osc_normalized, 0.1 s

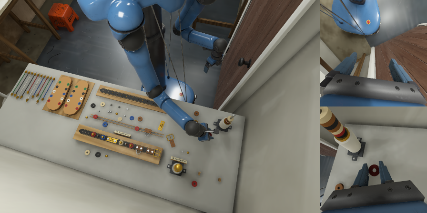R 584 -89 887, 33 47 -82, 83 -56 0, 32. L 236 238 876, 0 0 -100, 0 100 0, 94. Base. Camera 607 -420 1953, -30 18 -94, 59 80 -4

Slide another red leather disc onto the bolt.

[-0.002, 0.070, 0.120, 0.000, 0.000, 0.000, 0.51, 0.000, 0.000, 0.000, 0.000, 0.000, 0.000, -1.00, 0.000, 0.000, 0.000]
